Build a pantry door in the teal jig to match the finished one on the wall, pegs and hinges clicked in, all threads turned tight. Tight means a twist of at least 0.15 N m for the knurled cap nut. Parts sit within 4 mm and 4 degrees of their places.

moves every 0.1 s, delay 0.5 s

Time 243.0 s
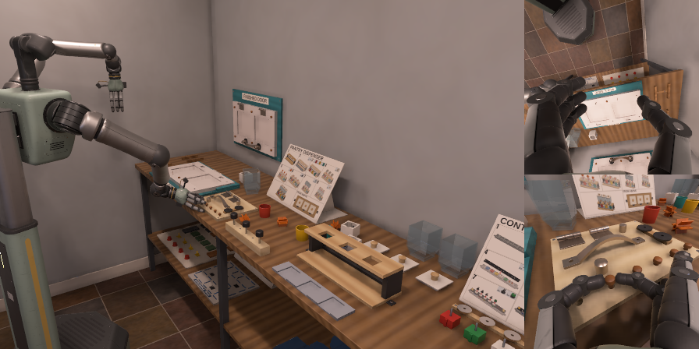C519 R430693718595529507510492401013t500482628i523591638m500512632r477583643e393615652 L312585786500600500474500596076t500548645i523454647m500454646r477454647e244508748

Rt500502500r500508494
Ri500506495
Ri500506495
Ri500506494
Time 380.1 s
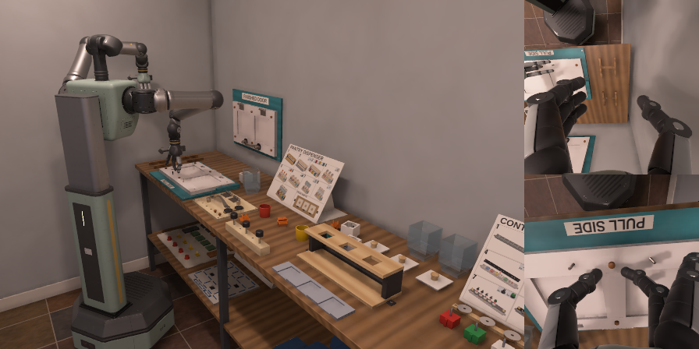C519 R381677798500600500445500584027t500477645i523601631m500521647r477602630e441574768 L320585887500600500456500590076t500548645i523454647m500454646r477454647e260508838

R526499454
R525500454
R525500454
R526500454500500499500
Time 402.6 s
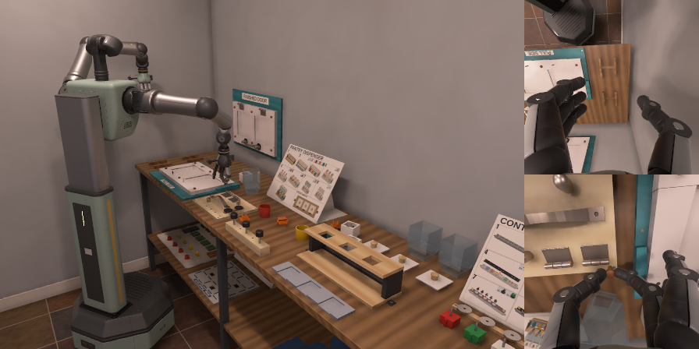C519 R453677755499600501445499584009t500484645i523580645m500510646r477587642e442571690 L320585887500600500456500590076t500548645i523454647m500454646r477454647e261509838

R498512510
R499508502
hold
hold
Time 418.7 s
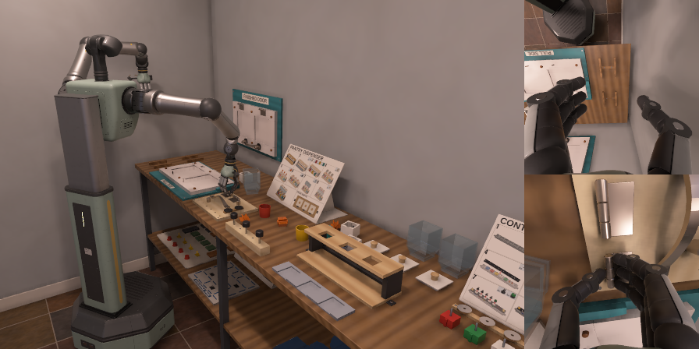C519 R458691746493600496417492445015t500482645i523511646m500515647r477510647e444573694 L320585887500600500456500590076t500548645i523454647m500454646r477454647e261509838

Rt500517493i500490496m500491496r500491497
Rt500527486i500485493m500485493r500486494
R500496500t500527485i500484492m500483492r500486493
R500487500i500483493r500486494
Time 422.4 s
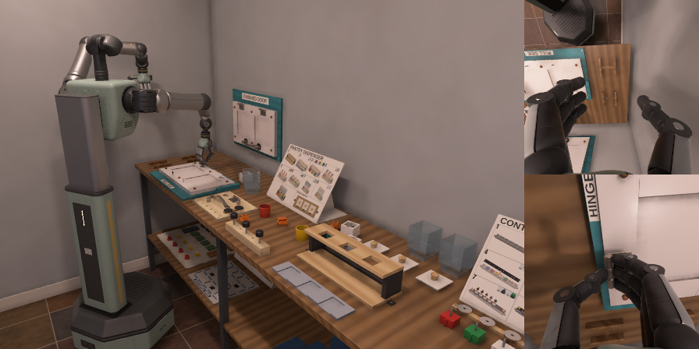C519 R412681858494600496417493445005t500486643i523509646m500509646r477509646e420580793 L320585887500600500456500590076t500548645i523454647m500454646r477454647e260508838

R500498498
R500498497
hold
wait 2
R499502500499501500500
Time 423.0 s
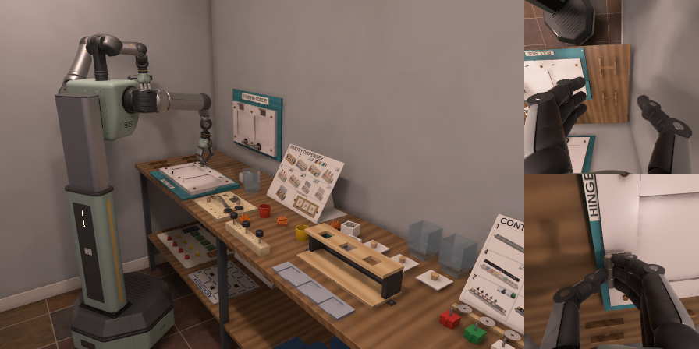C519 R412682858494600497417493445005t500486643i523508646m500509646r477509646e420580793 L320585887500600500456500590076t500548645i523454647m500454646r477454647e260508838

R499504500
R499504499500501500500
hold
R500501498t500524487i500483491m500485493r500484492
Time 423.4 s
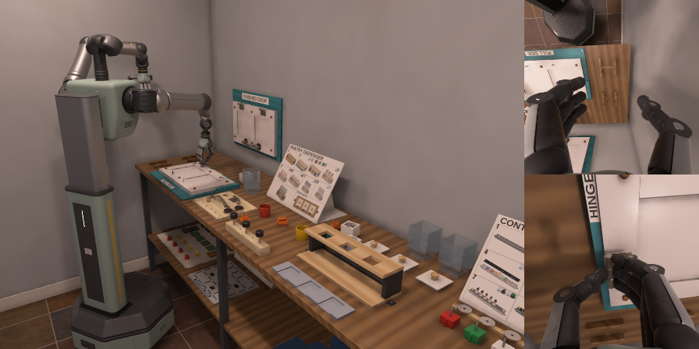C519 R412681858494600497417493445005t500486643i523508646m500509646r477509646e421580792 L320585887500600500456500590076t500548645i523454647m500454646r477454647e260508838

hold
R500501499
R499502499
R499503498
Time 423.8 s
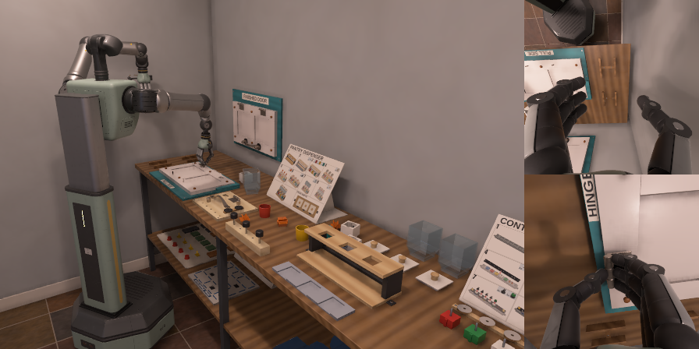C519 R412683858494600496416492446005t500486643i523508646m500509646r477509646e420581793 L320585887500600500456500590076t500548645i523454647m500454646r477454647e260508838

R499502498
R499502499
R499502499
R499501499
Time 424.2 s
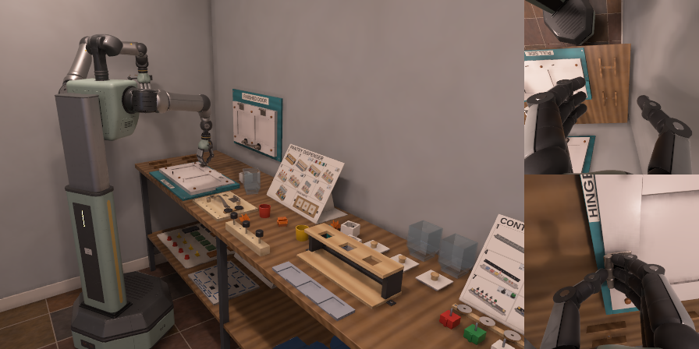C519 R413684858494600496416492446005t500486643i523508646m500509646r477509646e419582793 L320585887500600500456500590076t500548645i523454647m500454646r477454647e260508838

hold
hold
R500505499
R500509499
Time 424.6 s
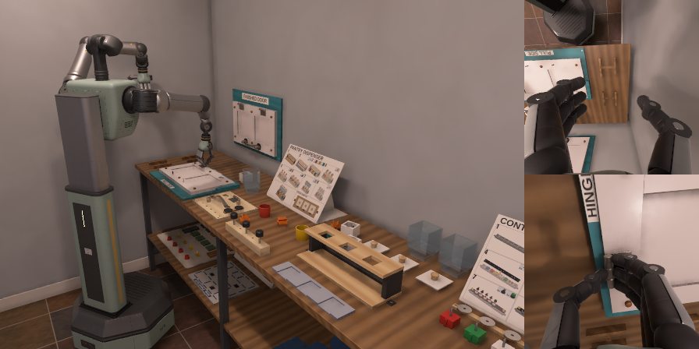C519 R412686858494600496416492446005t500486643i523508646m500509646r477509646e419583793 L320585887500600500456500590076t500548645i523454647m500454646r477454647e260508838

R500513498
R500517498
R500518498t500527485i500486494r500487494
R500518498
R500515498
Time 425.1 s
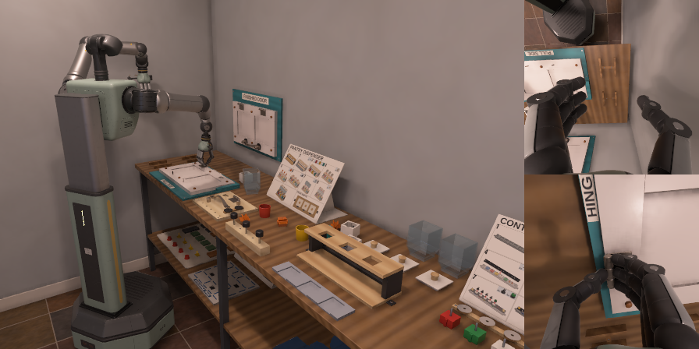C519 R413686858493600496416492446005t500485643i523508645m500509646r477509645e418584794 L319585887500600500456500590076t500548645i523454647m500454646r477454647e260508838

R500510498
R500504498
R500498498
R499497498
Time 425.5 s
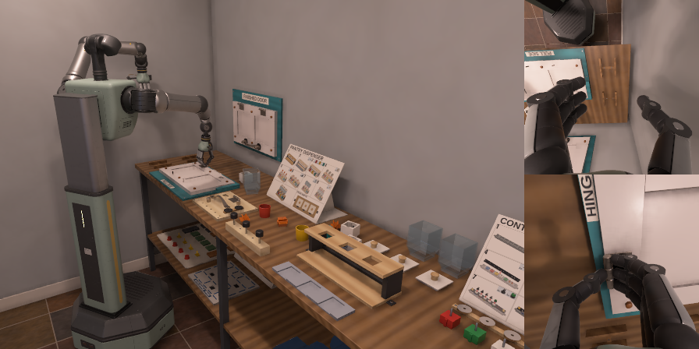C519 R412686858494600496416493447006t500485643i523508645m500508645r477509645e417584795 L319585887500600500456500590076t500548645i523454647m500454646r477454647e261509839

R499498498
hold
hold
Rt500520491i500488495m500488495r500489496
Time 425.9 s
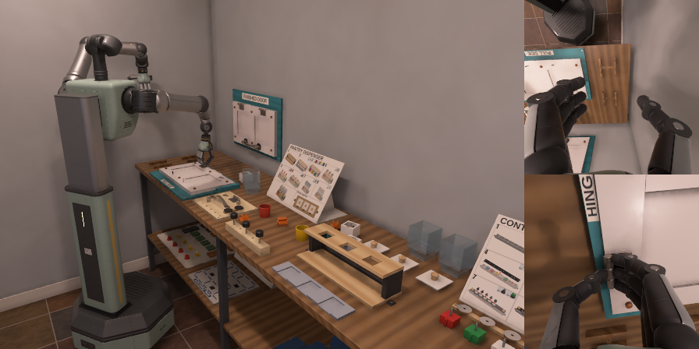C519 R413686859494600496416492446005t500486643i523508645m500509646r477509645e417584794 L320586888500600500456500590076t500548645i523454647m500454646r477454647e261509838

Rt500507498i500496499m500496499r500496499
Rt500499500i500501500m500501500r500501500
hold
Rt500500499
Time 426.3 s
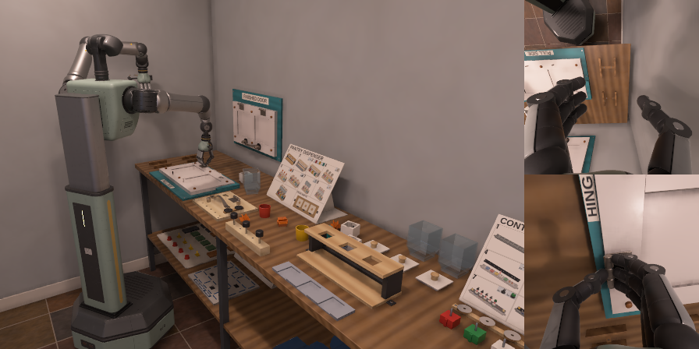C519 R413686858494600496416492446005t500486643i523508646m500509646r477509645e419583794 L320585887500600500456500590076t500548645i523454647m500454646r477454647e260508838

Rt500500499i500501499m500501499r500501499
Rt500498500i500503500m500503500r500503500
Rt500493500i500509500m500509500r500509500
Rt500491501i500510501m500510501r500509501
Rt500493501
Rt500497501
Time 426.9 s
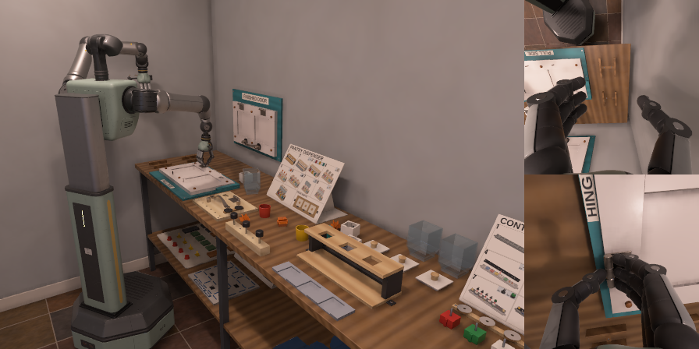C519 R412686858494600496416492446010t500483643i523510646m500511646r477511646e419583794 L320585887500600500456500590076t500548645i523454647m500454646r477454647e260508838

Rt500500501i500502500
R500498498
R500489498t500502500r500501500
R499479497t500501500
R500473492e510481494
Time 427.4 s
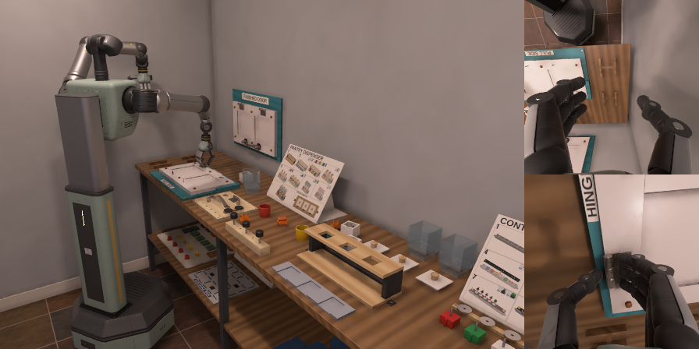C519 R412686858494600496416492446026t500476644i523520646m500520647r477520646e419583794 L320585887500600500456500590076t500548645i523454647m500454646r477454647e260508838

R502475485e514477490
R505485471e522483479
R507495457
R510500448
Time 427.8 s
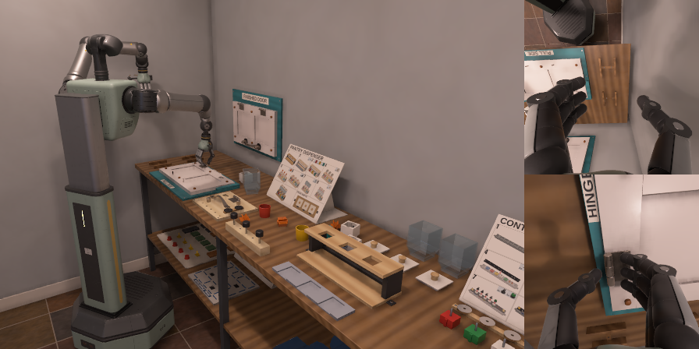C519 R413683858494600496416493446027t500477645i523521646m500521647r477521646e419582793 L320585887500600500456500590076t500548645i523454647m500454646r477454647e260508838

R510501446
R510501444500499500500
R510501445
R510501445
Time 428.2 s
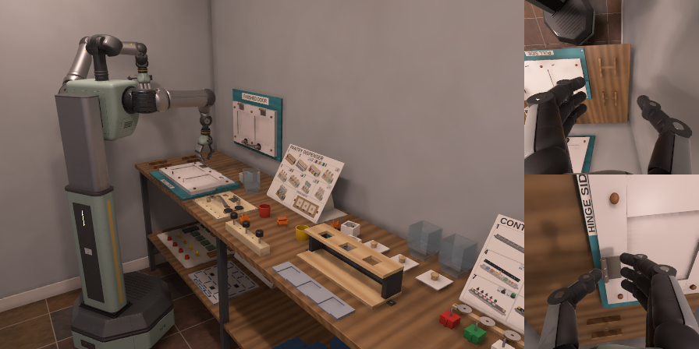C519 R414675849494600496416493446026t500477645i523521646m500521647r477521646e427574787 L320585887500600500456500590076t500548645i523454647m500454646r477454647e260508838

R511501445
R512501447e513497455
R514501447e510497453
R517500448e507498451
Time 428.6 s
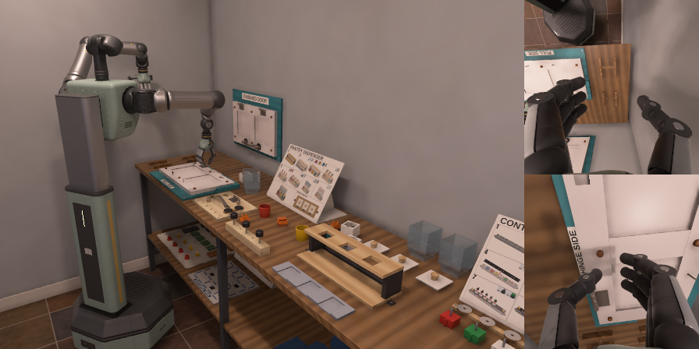C519 R419676826494600497416493446026t500477645i523521646m500521647r477521646e441573767 L320585887500600500456500590076t500548645i523454647m500454646r477454647e260508838

R519500449
R520500450
R523500450
R525500451
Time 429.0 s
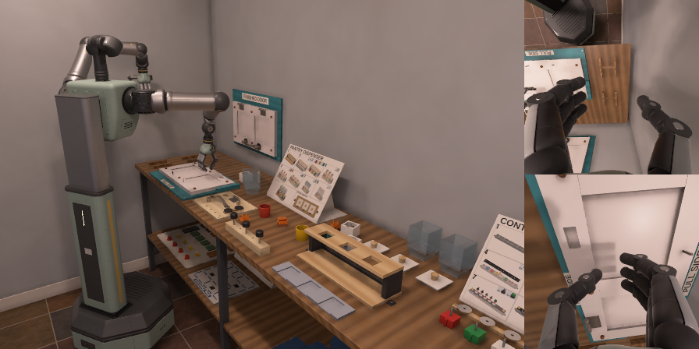C519 R424677803494600497416493446026t500477645i523521646m500521647r477521646e449573745 L320585887500600500456500590076t500548645i523454647m500454646r477454647e260509838

R527500452
R529499454e488498457
R531499455e487496461
R532500457
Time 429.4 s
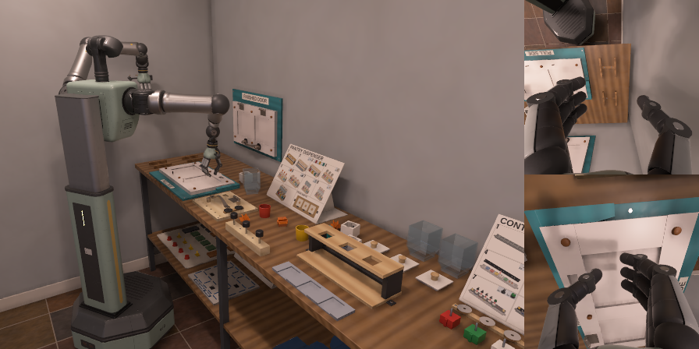C519 R435677778494600496416493446026t500477645i523521646m500521647r477521646e450573715 L320585887500600500456500590076t500548645i523454647m500454646r477454647e261509838

R532500457
R533499457
R533499457
R530501461
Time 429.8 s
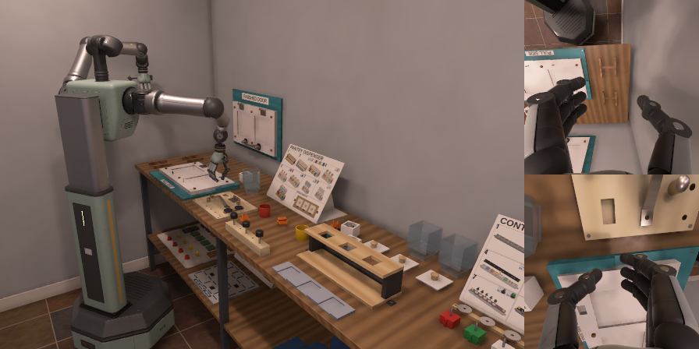C519 R446677760493600496416492446026t500477645i523521646m500521647r477521646e446573699 L320585887500600500456500590076t500548645i523454647m500454646r477454647e261509838

R524503468
R515507480
R508510490
R502506496500499499500
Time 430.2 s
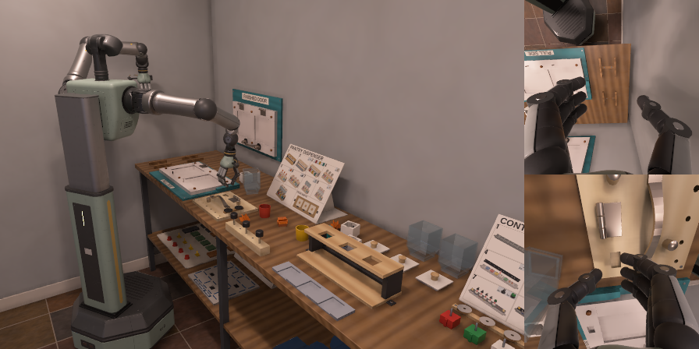C519 R460677740493600496416492446026t500477645i523521646m500521647r477521646e440572685 L320585887500600500456500590076t500548645i523454647m500454646r477454647e260509838

R499501498
hold
hold
R499499500
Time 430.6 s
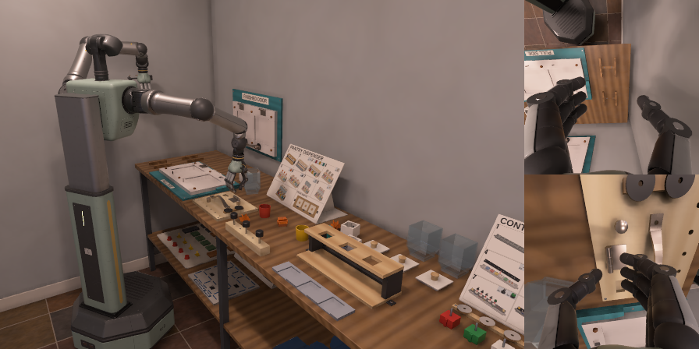C519 R470680729493600496416492446026t500477645i523521646m500521647r477521646e437571680 L320585887500600500456500590076t500548645i523454647m500454646r477454647e261509838

hold
R499499501
R499499502
hold
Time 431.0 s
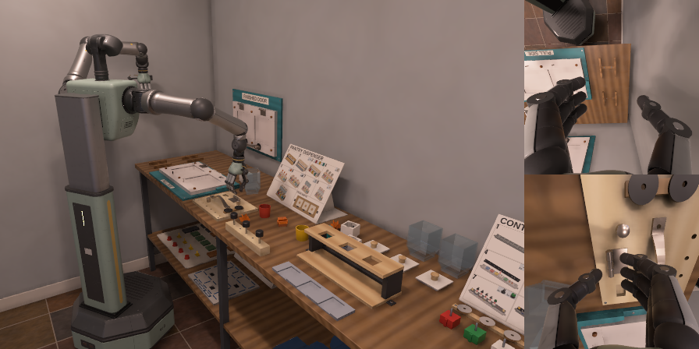C519 R470681728494600496417493445026t500477645i523521646m500521647r477521646e437571680 L320585887500600500456500590076t500548645i523454647m500454646r477454647e260509838

R498499500
hold
hold
R498506500
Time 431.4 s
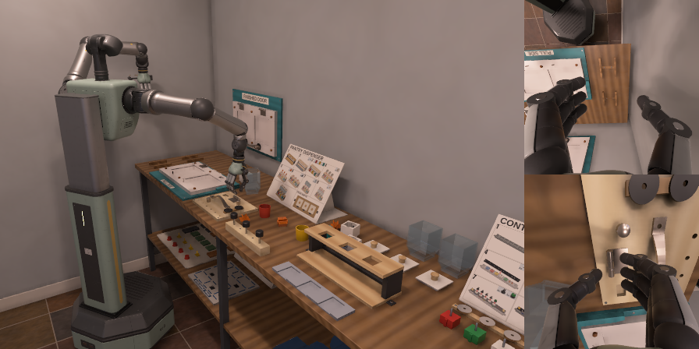C519 R470681728494600496417493445026t500477645i523521646m500521647r477521646e437571680 L320585887500600500456500590076t500548645i523454647m500454646r477454647e261509838

R496514501500501500500
R496516501
R497514501
R498512500
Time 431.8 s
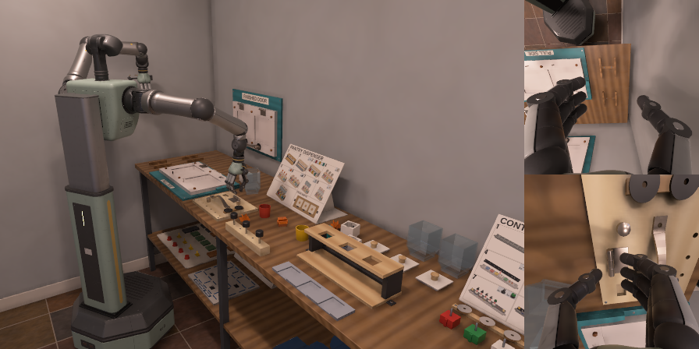C519 R470681729494600496417493445026t500477645i523521646m500521647r477521646e437571681 L320585887500600500456500590076t500548645i523454647m500454646r477454647e261509838

R499510500
R499506498
hold
hold
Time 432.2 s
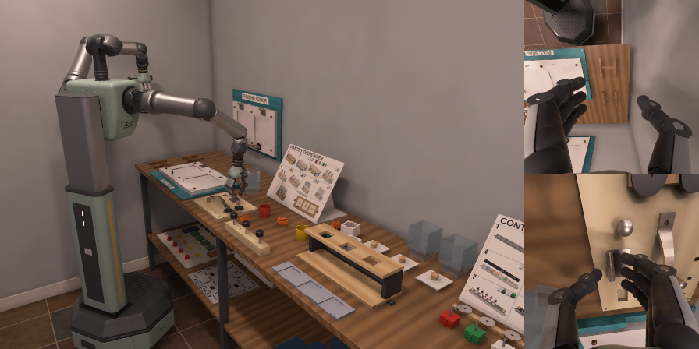C519 R470687729494600496416492446026t500477645i523521646m500521647r477521646e439572683 L320585887500600500456500590076t500548645i523454647m500454646r477454647e261509838

Rt500503500i500497500m500496500r500497500
Rt500504500i500496500m500495500r500496500
Ri500495500r500496500
Rt500504500i500495500m500495500r500496500
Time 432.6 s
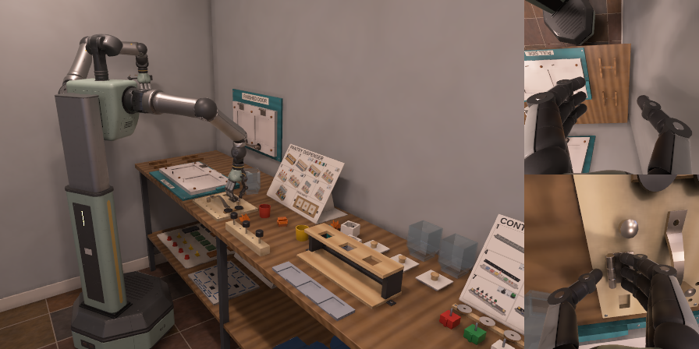C519 R470691729494600496416493446026t500477645i523521646m500521647r477521646e440572685 L320585887500600500456500590076t500548645i523454647m500454646r477454647e260509838

R500501500t500504500i500495500m500494500r500496500
Rt500504500i500495500r500496500
Rt500504500i500494499m500494499r500496500
Rt500499500i500494499m500493499r500496500
Ri500495500r500496500
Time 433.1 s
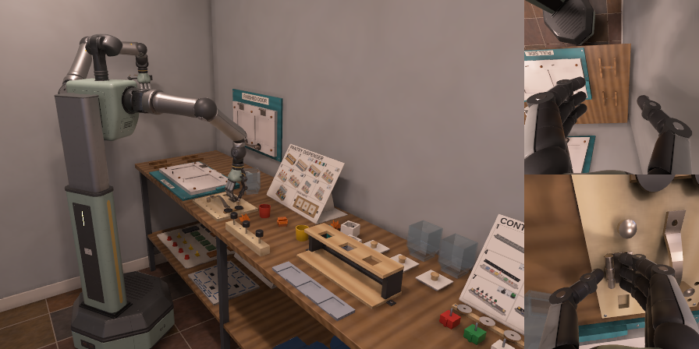C519 R469691729494600496416492446021t500480645i523519647m500519647r477518646e440572685 L320585887500600500456500590076t500548645i523454647m500454646r477454647e261509838

Ri500496500r500496500
Ri500496500r500496500
Ri500495500m500493499r500496500
Ri500495500m500493499r500495500
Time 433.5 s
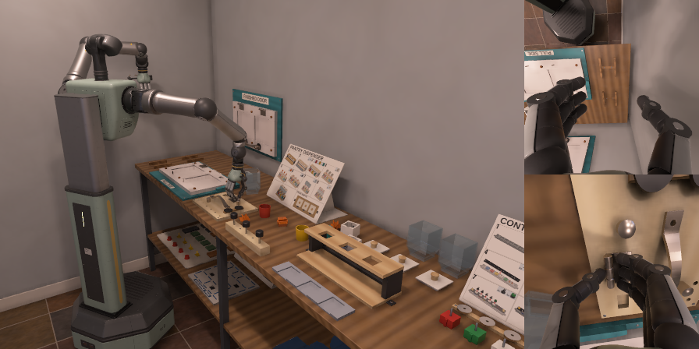C519 R469691729493600495416492446018t500483645i523514647m500518647r477514646e440572685 L320585887500600500456500590076t500548645i523454647m500454646r477454647e261509838

Ri500495500m500493499r500501500
Rm500494500r500501500
Ri500499499m500495500
Rm500495500
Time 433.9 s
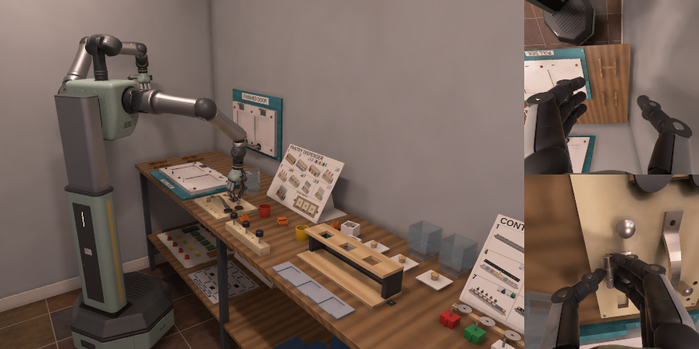C519 R469691729493600495416492446018t500481645i523509647m500517647r477509647e440572685 L320585887500600500456500590076t500548645i523454647m500454646r477454647e261509838

Rt500505498i500495498m500497498r500496498
Rt500517493i500489496m500491496r500490496
Rt500527486i500484493m500486493r500485493
R500496500t500529485i500482492m500484493r500485493
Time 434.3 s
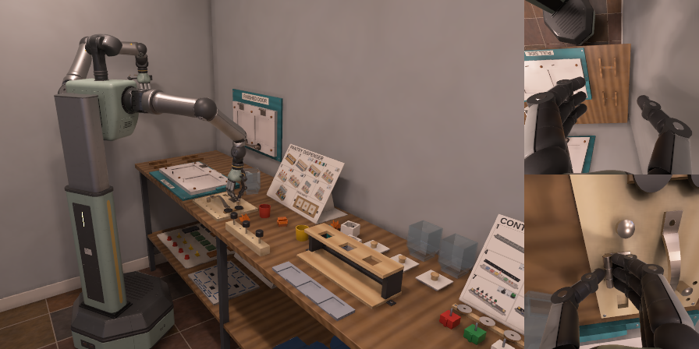C519 R469690729493600495416492446011t500481645i523509647m500509647r477509647e440572685 L320585887500600500456500590076t500548645i523454647m500454646r477454647e261509838

R500487500r500485493e495502492
R499477501
R497469503t500526486m500484492
R490471508
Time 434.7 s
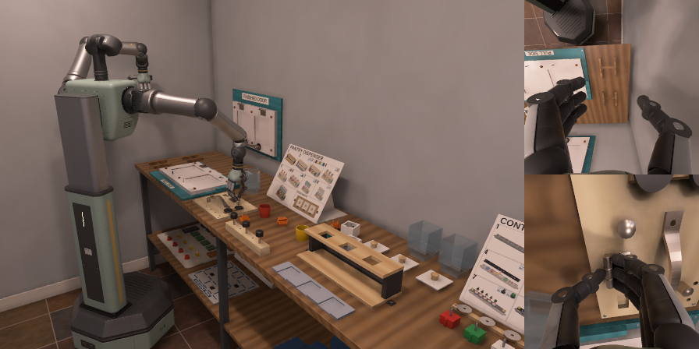C519 R469691729494600495416492446006t500484644i523508646m500508646r477508646e440572685 L320585887500600500456500590076t500548645i523454647m500454646r477454647e261509838

R482481518
R475491528
R470496536
R469498540
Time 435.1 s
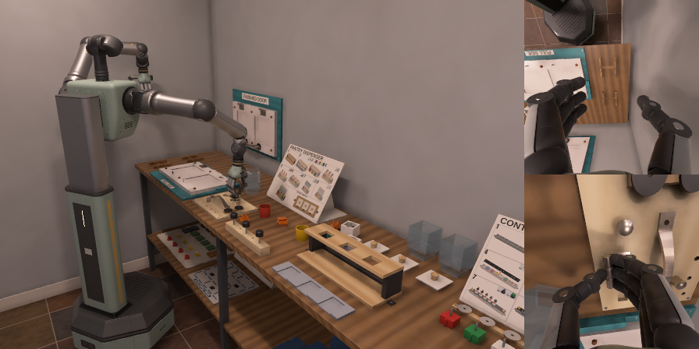C519 R469683730494600496416493446005t500484644i523507646m500507646r477508646e437572681 L320585887500600500456500590076t500548645i523454647m500454646r477454647e261509838

R471498541
R474497544
R477497546
R482497547
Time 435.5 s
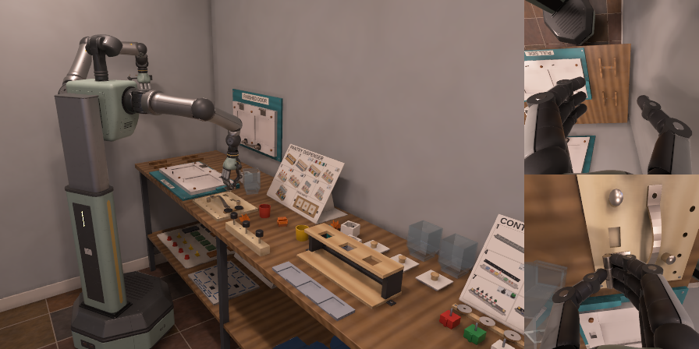C519 R461678739494600496416493446005t500484644i523507646m500507646r477508646e438572682 L320585887500600500456500590076t500548645i523454647m500454646r477454647e261509838

R487498548e514499547
R492498548e511497550
R497498548
R499499549
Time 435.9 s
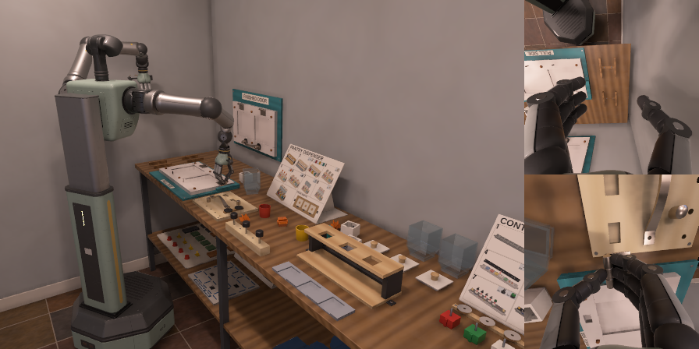C519 R450677758494600496416493446005t500484644i523507646m500507646r477508646e444572694 L320585887500600500456500590076t500548645i523454647m500454646r477454647e261509838

R501499550
R502501545
R501502539501499500500
R501506527
